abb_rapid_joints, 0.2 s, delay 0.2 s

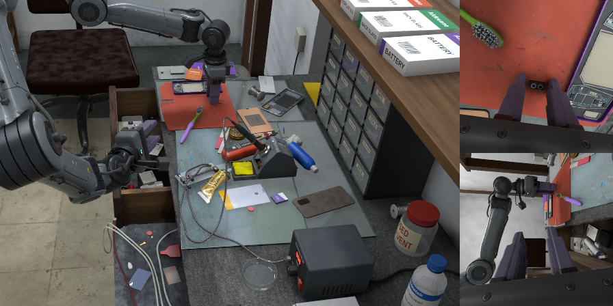R joints 26 56 -98 101 31 23 -65, 343 -100 135, 48 87 -12, 17 -23 -96, 30. L joints 25 3 -2 58 -25 -81 29, 555 233 17, 0 0 -100, -5 100 0, 31. Torso joints 520. Base. Camera 273 -1177 902, 19 77 -61, 98 -19 7
T_ROB_R: MoveAbsJ [25.8,55.8,-97.5,101.1,31.2,23.2,-64.9], vmax, fine, tool0;
T_ROB_R: g_MoveTo 30.4;
T_ROB_L: MoveAbsJ [24.6,3.2,-2.1,57.5,-25.2,-81.3,28.6], vmax, fine, tool0;
T_ROB_L: g_MoveTo 31.1;
Set_torso [519.8];
Set_base [0.0,0.0,0.0];

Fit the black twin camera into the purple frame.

T_ROB_L: MoveAbsJ [24.7,3.3,-2.2,57.1,-24.8,-80.8,28.7], vmax, fine, tool0;
Set_base [0.0,0.1,0.0];
